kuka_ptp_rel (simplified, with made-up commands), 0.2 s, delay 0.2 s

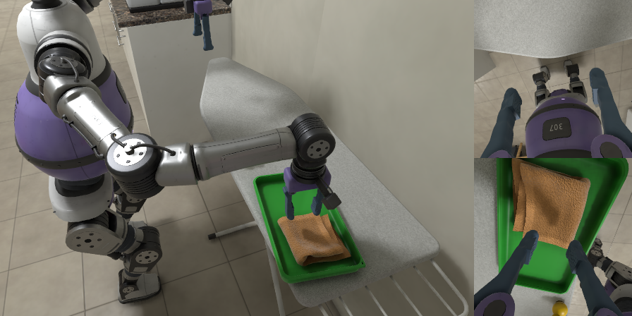R joints 71 72 -60 63 -101 94 -89, 487 -649 965, 5 -2 -100, -98 20 -6, 44. L joints 112 1 -87 77 -69 98 -102, 441 -60 1132, 0 0 -100, 0 -100 0, 100. Torso joints 229. Camera 176 -1045 1563, 26 69 -68, 93 -36 0

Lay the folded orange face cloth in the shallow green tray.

R: PTP_REL {A1 0.02, A2 -0.10, A3 -0.01, A4 -0.15, A5 -0.04, A6 0.00, A7 -0.06}
L: PTP_REL {A1 -0.03, A2 -0.04, A3 -0.02, A4 -0.12, A5 -0.01, A6 0.01, A7 -0.08}
